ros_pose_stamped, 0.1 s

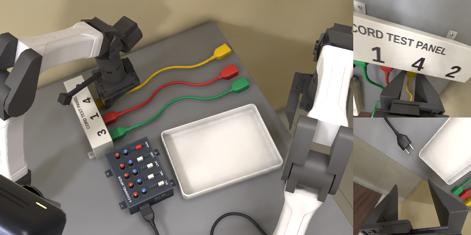R 400 -292 118, -1 2 -100, -3 100 2, 75. L 371 207 27, 4 -4 -100, 67 74 -1, 25. Camera -198 -225 1120, 46 19 -87, 33 -94 -3
right_pose: {position: {x: 0.4000, y: -0.2922, z: 0.1182}, orientation: {x: 0.014, y: -1.000, z: -0.010, w: 0.006}}
right_gripper: {position: 0.0750}
left_pose: {position: {x: 0.3712, y: 0.2066, z: 0.0269}, orientation: {x: 0.360, y: 0.932, z: -0.014, w: 0.024}}
left_gripper: {position: 0.0246}

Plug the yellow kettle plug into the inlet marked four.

right_pose: {position: {x: 0.4000, y: -0.2920, z: 0.1182}, orientation: {x: 0.014, y: -1.000, z: -0.010, w: 0.006}}
left_pose: {position: {x: 0.3698, y: 0.2057, z: 0.0269}, orientation: {x: 0.382, y: 0.924, z: -0.016, w: 0.024}}
left_gripper: {position: 0.0146}
